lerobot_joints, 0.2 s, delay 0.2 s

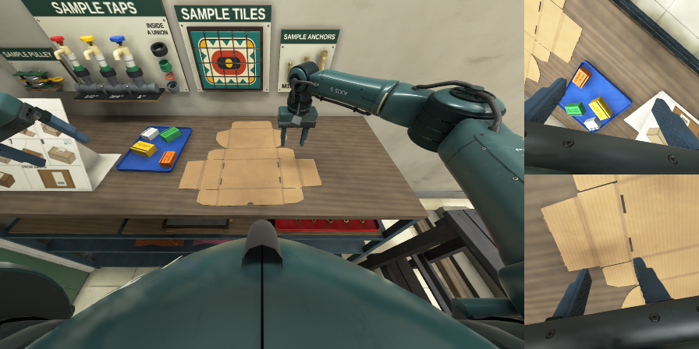R joints 88 17 -93 61 -89 86 -137, 578 -104 926, -1 0 -100, -2 100 0, 55. L joints 12 96 -5 97 108 -80 28, 415 476 1039, 26 -23 -94, -34 89 -31, 110. Torso joints 391. Base. Head 0 50. Camera 106 0 1315, 64 0 -77, 0 -100 0
{"right_j1.pos": 88.1, "right_j2.pos": 17.0, "right_j3.pos": -93.0, "right_j4.pos": 61.3, "right_j5.pos": -89.4, "right_j6.pos": 86.1, "right_j7.pos": -136.6, "right_grip.pos": 50, "left_j1.pos": 11.9, "left_j2.pos": 95.7, "left_j3.pos": -4.9, "left_j4.pos": 96.9, "left_j5.pos": 108.3, "left_j6.pos": -79.8, "left_j7.pos": 28.3, "left_grip.pos": 100, "t1.pos": 391.1, "forward.pos": 0.0, "left.pos": 0.0, "turn_left.pos": 0.0, "pan.pos": 0.0, "tilt.pos": 49.9}

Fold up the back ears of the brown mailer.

{"right_j1.pos": 88.2, "right_j2.pos": 17.0, "right_j3.pos": -93.0, "right_j4.pos": 61.3, "right_j5.pos": -89.4, "right_j6.pos": 86.2, "right_j7.pos": -136.6, "right_grip.pos": 50, "left_j1.pos": 30.3, "left_j2.pos": 76.7, "left_j3.pos": -25.5, "left_j4.pos": 94.1, "left_j5.pos": 99.8, "left_j6.pos": -76.0, "left_j7.pos": 35.1, "left_grip.pos": 100, "t1.pos": 390.1, "forward.pos": -0.1, "left.pos": 0.1, "turn_left.pos": 0.0, "pan.pos": 0.0, "tilt.pos": 49.9}
